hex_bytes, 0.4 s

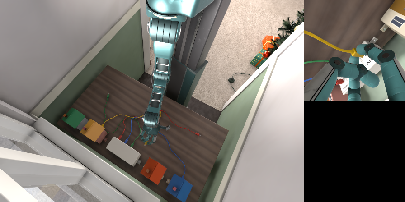R -31 1011 205, -23 86 -46, -40 -51 -76, 21, tips 0 30 106, 11 7 154, -12 7 154. Base. Camera 1083, 0 91 41, 100 1 0

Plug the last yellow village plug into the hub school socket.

7A28C38717FA7A086CF4B800800800800800800800800800800800800
